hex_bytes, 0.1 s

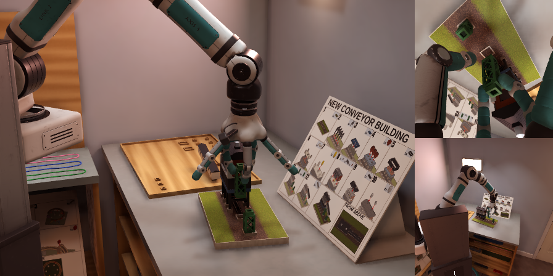R 73 508 1334, -2 100 6, -13 -7 99, 43, tips 0 -30 146, 112 -36 129, 17 23 146, -18 24 146, -113 -37 129. Base. Camera 661, -1 30 95, 100 2 0

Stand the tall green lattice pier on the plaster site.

7FF81E8A3800800800D29800800800800800800800800800800800800800800800800800800
